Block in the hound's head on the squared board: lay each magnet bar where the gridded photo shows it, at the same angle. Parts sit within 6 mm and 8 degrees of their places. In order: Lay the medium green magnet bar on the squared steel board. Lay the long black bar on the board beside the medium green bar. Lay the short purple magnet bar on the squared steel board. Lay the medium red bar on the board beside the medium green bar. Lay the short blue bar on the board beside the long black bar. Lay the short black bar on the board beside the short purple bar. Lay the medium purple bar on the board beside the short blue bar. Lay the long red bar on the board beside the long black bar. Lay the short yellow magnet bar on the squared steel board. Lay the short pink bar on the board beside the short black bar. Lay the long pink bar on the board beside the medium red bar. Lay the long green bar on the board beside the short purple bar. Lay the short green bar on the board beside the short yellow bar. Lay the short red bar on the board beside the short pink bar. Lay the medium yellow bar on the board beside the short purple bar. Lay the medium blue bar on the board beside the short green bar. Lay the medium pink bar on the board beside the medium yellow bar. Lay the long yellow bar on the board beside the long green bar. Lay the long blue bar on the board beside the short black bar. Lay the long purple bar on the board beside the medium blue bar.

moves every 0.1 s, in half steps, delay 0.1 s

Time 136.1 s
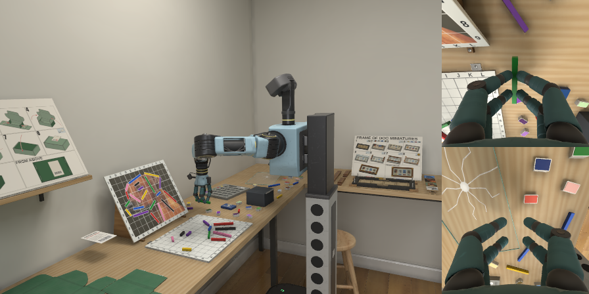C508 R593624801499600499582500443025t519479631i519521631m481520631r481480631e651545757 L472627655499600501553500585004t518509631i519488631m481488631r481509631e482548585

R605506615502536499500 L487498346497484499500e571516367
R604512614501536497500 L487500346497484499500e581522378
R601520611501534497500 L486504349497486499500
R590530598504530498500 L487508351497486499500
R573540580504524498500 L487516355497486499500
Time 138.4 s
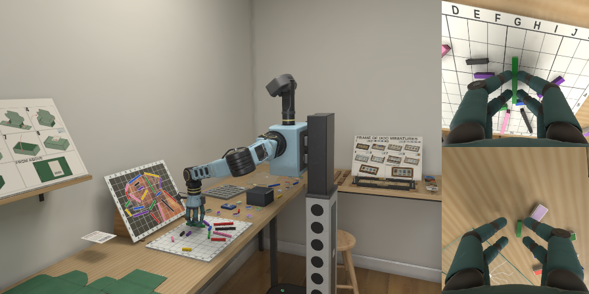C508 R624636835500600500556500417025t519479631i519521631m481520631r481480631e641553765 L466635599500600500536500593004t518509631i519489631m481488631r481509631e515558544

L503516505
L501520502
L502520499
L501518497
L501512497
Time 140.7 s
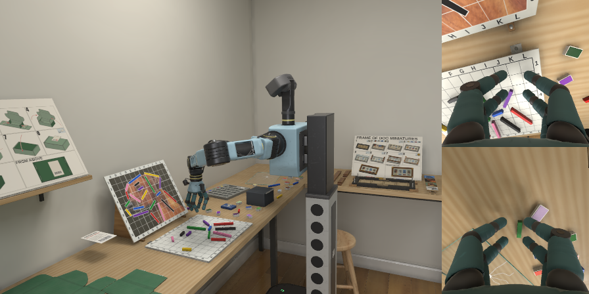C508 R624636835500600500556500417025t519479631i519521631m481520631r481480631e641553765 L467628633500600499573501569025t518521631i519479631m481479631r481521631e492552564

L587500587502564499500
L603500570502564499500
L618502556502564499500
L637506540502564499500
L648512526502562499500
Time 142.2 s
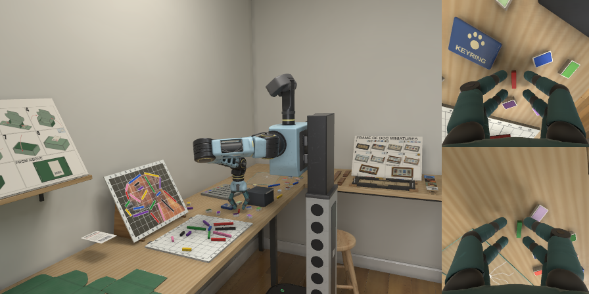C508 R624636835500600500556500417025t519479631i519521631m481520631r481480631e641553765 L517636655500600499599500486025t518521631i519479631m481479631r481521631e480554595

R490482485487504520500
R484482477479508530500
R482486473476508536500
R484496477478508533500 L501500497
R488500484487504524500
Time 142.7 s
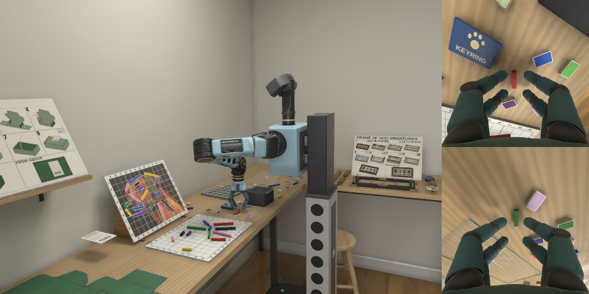C508 R621634831482598489553500415025t519479631i519521631m481520631r481480631e641554766 L517636655500600499599500486025t518521631i519479631m481479631r481521631e480554595

R493502490493502512500
hold
hold
hold
hold
R502514499t500505500i500495500m500495500r500505500 L497512495501500502500t500495500i500505500m500505500r500494500
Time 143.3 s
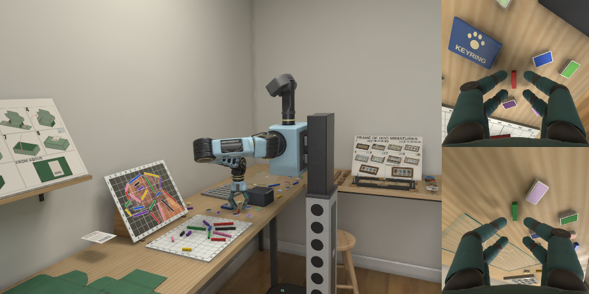C508 R620634830475595484552500414025t519479631i519521631m481520631r481480631e639555767 L517637655500600499599500486025t518521631i519479631m481479631r481521631e480554595

R502526499502500499500 L496524493
R502532499t500505500i500495500m500495500r500505500 L495528494503498501500t500495500i500505500m500505500r500494500
R501526497t500505500i500495500m500495500r500505500 L497524495t500495500i500505500m500505500r500494500
Rt500505500i500495500m500495500r500505500 Lt500495500i500505500m500505500r500494500
Rt500505500i500495500m500495500r500505500 Lt500495500i500505500m500505500r500494500
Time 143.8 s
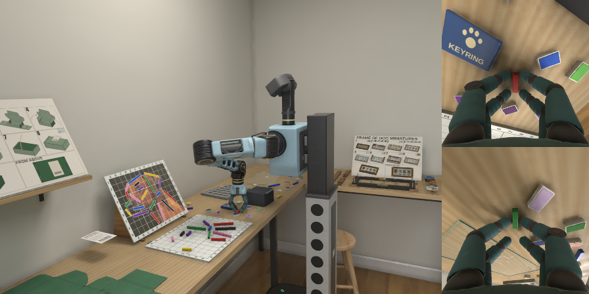C508 R620639830475596485552500414012t519486631i519515631m481514631r481486631e637557768 L517641655500600500599500487012t518514631i519486631m481486631r481513631e480556594

Rt500505500i500495500m500495500r500505500 Lt500495500i500505500m500505500r500494500
Rt500505500i500495500m500495500r500505500 L499500498t500497500i500505500m500505500r500494500
Rt500500499i500500499m500495500r500505500 L497488499t500498499i500504498m500504498r500496498
R499500498t500499499i500500499m500495500r500505500 L496470500t500495498i500509496m500508496r500491496
R501486497t500505498i500493497m500496498r500504498 L487454506i500508496m500507496r500493496
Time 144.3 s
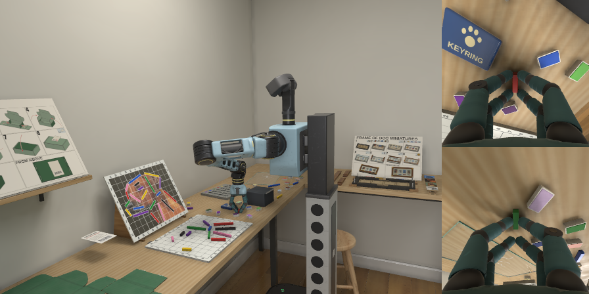C508 R620639830475596485552500414007t519489631i519512631m481507631r481493631e637557768 L516640654500600500599500487006t518511631i519489632m481489632r481510632e480556594

R500468496t500508498i500489497m500493496r500507496 L479446512t500497498i500505497m500505497r500495497
R493452486 L464448522i500505498m500505498
R481446469t500504499i500493498m500496498r500504498 L457454526r500495498
R462448441m500498499r500503499 L461464521
R443452414e568460449 L473474513
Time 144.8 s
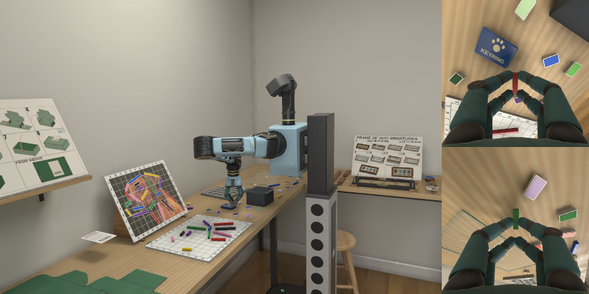C508 R618632828475596485552500414005t519490631i519511632m481506630r481494630e641553765 L510630658500600500599500487005t518510630i519489631m481489631r481510631e480551592

R432460397m500497498r500503498
R429468392t500505498i500492497m500496498r500504498
R437480404i500491497m500495498r500505498
R449492423t500506497i500490496m500494497r500506497
R466504450
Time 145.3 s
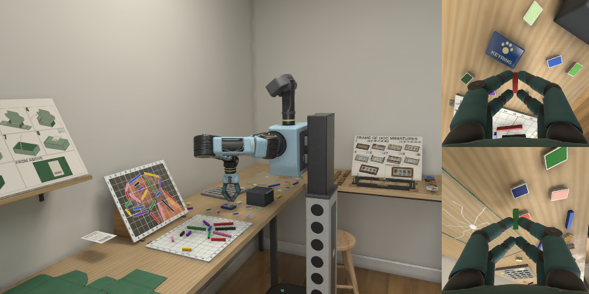C508 R604626808476596486552501414005t519490631i519511632m481506630r481494630e654545755 L508627660500600500599500487005t518510630i519489631m481489631r481510631e480549592

R481512471
R493510486t500505498i500491496m500495498r500504498
Rt500503499i500494497m500497499r500502499
R500500496
Rt500504499r500503499
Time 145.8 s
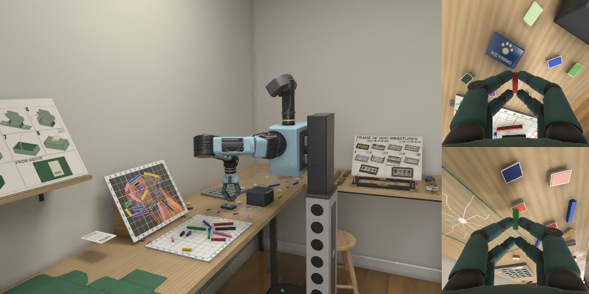C508 R601627803475596485552500414005t519490631i519511631m481506630r481493630e655544753 L508627660500600500599500487005t518510630i519489631m481489631r481510631e480549592

Ri500493498m500497499
hold
B500502503
B502506511
B504512524
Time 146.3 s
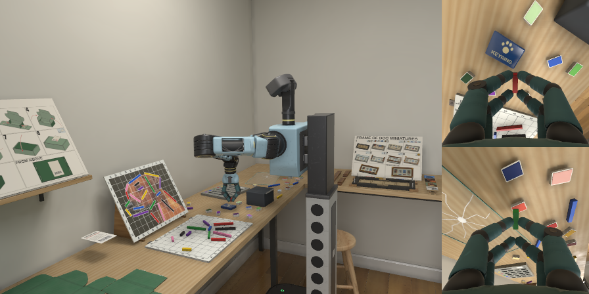C508 R600628803475596485552500415005t519490631i519512632m481507630r481493630e654544753 L508627659500600500599500487005t518510630i519489631m481489631r481510631e480549591

B506519536
L496500495 B508525548
B510530557
B511535565
B511538571
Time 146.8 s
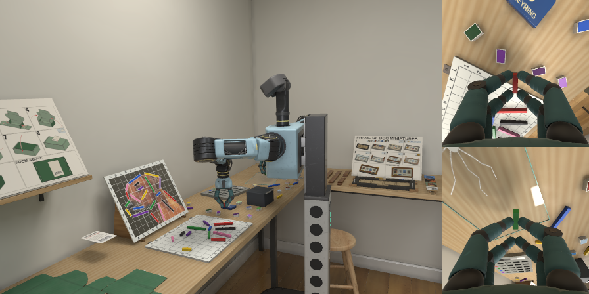C508 R565627792478596481566500424005t519490631i519511632m481507630r481493630e630543753 L497627636500600500600500504005t518510630i519489631m481489631r481510631e481549568

B511540576
B511541579
B511542578
B511540576
B511538571
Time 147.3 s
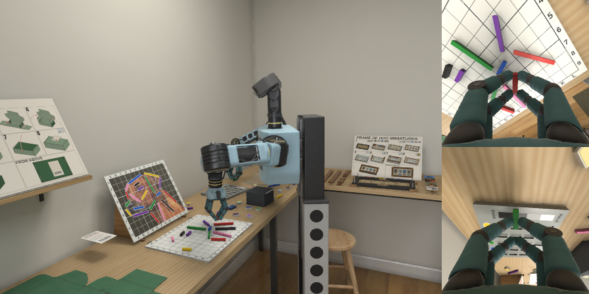C508 R510627762484596475584500446005t519490631i519511632m481507630r481493630e585543743 L489627593500600500595500532005t518510630i519489631m481489631r481510631e493549524

B510534565
B509530557
B508524547
R503500501 B506518536
B504512523
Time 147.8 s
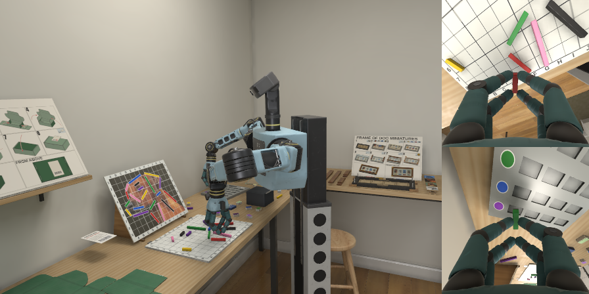C508 R476627729490596473594500465005t519490631i519511632m481507630r481493630e551544726 L492627559500600501586500551005t518510630i519489631m481489631r481510631e511549491

B502506511
hold
hold
hold
hold
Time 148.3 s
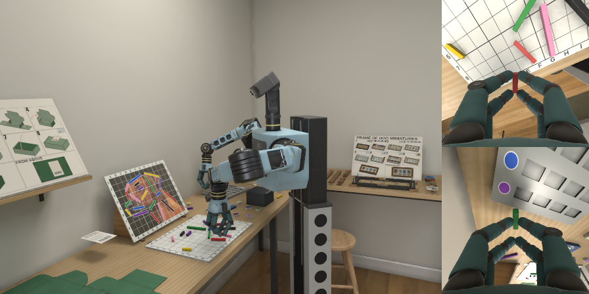C508 R472627725491596472595500468005t519490631i519511632m481507630r481493630e545544722 L493627555500600500584500554005t518510630i519489631m481489631r481510631e515549485

hold
hold
hold
R500486478 L514500515
R496472451500498500500 L527500533
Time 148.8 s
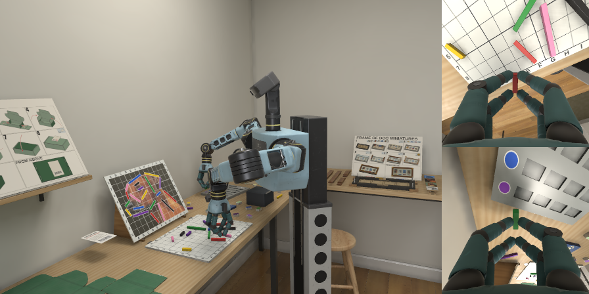C508 R472627724491596472595500468005t519490631i519511632m481507630r481493630e545544722 L493627555500600500584500554005t518510630i519489631m481489631r481510631e515549486

R491466404500496500500 L543500552
R487468368500494500500 L552498561
R484478345500492500500e489496501 L543498552
R485484336498492501500e478508504 L531498536
R485492333498492501500i500492496m500496498r500504498 L515500517
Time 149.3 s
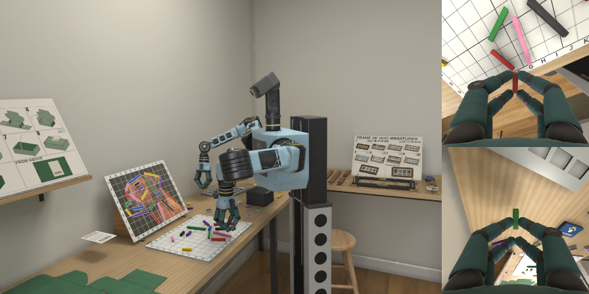C508 R469622701492596473596500471005t519490631i519511632m481507630r481493630e545541721 L501627566499600500584501554005t518510630i519489631m481489631r481510631e508550492

R485494332498494501500t500505498i500491496m500495498r500505498
R485498332498492501500t500506498i500490496m500494498r500506498 L504500500502500499500
R485498332m500494497r500506497
R485498332497492499500
R485498333497492499500
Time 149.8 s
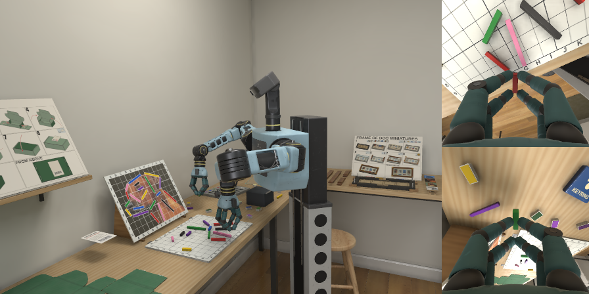C508 R465621666493596473597500476004t519490631i519511631m481506630r481494630e533547722 L502627568500600500584500554005t518510630i519489631m481489631r481510631e507550494

R484498334498492501500
R484498334498494501500
R485498333498494501500e365578428
R485498332498494501500e368570411
R485498333499494503500e374560392
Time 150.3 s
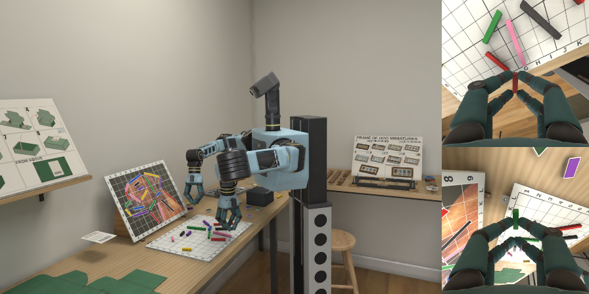C508 R462621631495596472598499481004t519490631i519511631m481506630r481494630e506563714 L502627568500600500584500554005t518510630i519489631m481489631r481510631e507550494

R485498333499492503500e384550376 L502500499
R484498334e397540366
R484498334498492501500e411528359
R484500334498494501500 Lt500497499i500506497
R485506336498492501500
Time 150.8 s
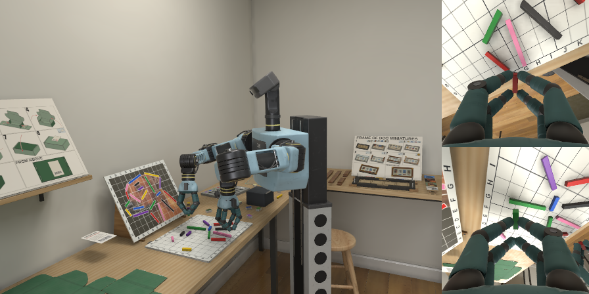C508 R458621595497596471599499487004t519490631i519511631m481506630r481494630e481574688 L502627567500600500584500554005t518510630i519489631m481489631r481510631e506550494

R485514338499494503500
R485522342499494503500
R486532358499494503500
R489542381
R492548419496496502500
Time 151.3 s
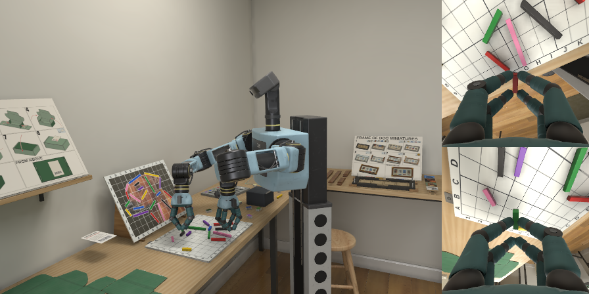C508 R455625561498596472600499492004t519490632i519511631m481506630r481494630e472576654 L502627567500600501584500554005t518511631i519489630m481489631r481510631e506550494

R494550456
R497538484
hold
Rt500505498i500492497m500496499r500505499
Rt500504498i500494497m500498499r500503499
